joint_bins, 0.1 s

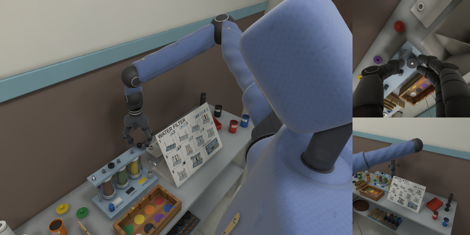R joints 116 57 -128 117 -70 5 -57, 651 -400 1066, 0 0 -100, -92 -39 0, 30, tips 0 -27 176, 15 25 178, -15 25 178. Torso joints 842. Base. Camera 148 288 1822, 33 -74 -58, -91 -42 2

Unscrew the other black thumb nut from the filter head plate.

127 129 129 128 128 128 162 50 128 128 128 128 128 128 128 128 128 128 128 128 128
